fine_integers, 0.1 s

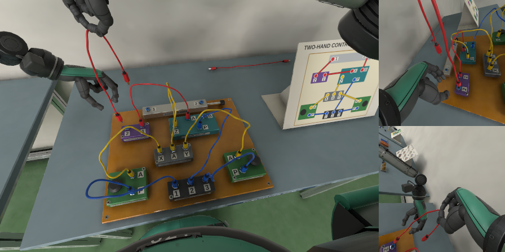R 509 113 1155, 25 30 -92, 59 70 39, 0, tips 18 39 107, 19 52 108, 7 45 63, -10 43 56, -22 42 51. L 513 159 946, -26 -19 -95, -58 81 0, 31, tips 15 -24 124, 23 -70 125, 6 -70 125, -10 -40 66, -21 -39 60. Base. Head -11 49. Camera 117 -15 1315, 57 -13 -81, -20 -98 2
50875,11262,115540,10080,27720,5683,0,1784,3859,10678,1914,5156,10793,652,4471,6283,-999,4327,5569,-2183,4166,5082,51320,15926,94566,8652,-26869,1447,3085,1538,-2420,12394,2335,-6990,12508,596,-7021,12535,-955,-3983,6634,-2118,-3923,5951,0,0,0,-1985,8519

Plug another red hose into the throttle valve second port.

50873,11256,115551,10082,27720,5683,0,1850,4592,10237,2094,4522,10347,651,4454,6258,-1011,4354,5552,-2135,4142,5130,51316,15926,94567,8652,-26869,1446,3055,1550,-2407,12394,2323,-6931,12520,594,-7025,12532,-960,-4032,6585,-2146,-3976,5898,4,2,0,-1979,8519
